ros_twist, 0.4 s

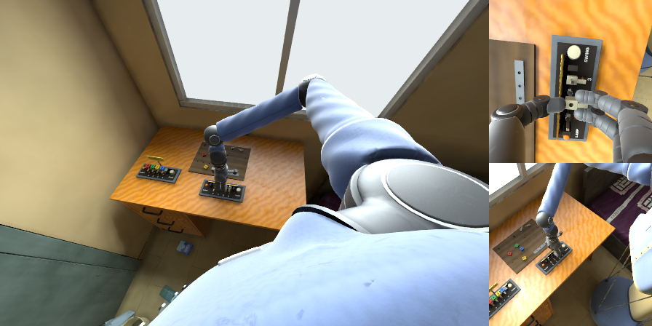R 589 -173 832, -1 0 -100, -78 63 1, 13, tips 0 -19 158, 15 16 160, -15 17 160. Base. Head -30 53. Camera 122 -43 1666, 52 -30 -80, -50 -87 0

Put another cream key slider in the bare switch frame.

twist: {linear: {x: 0.001, y: -0.001, z: -0.031}, angular: {x: 0.00, y: 0.00, z: 0.00}}
gripper: {position: 0.000}
thumb: {thumb_x: 0.000, thumb_y: 0.000, thumb_z: 0.000}
index: {index_x: 0.000, index_y: 0.000, index_z: 0.000}
middle: {middle_x: 0.000, middle_y: 0.000, middle_z: 0.000}
cmd_vel: {linear: {x: 0.000, y: 0.000}, angular: {z: 0.000}}
head: {pan: 0.00, tilt: 0.00}
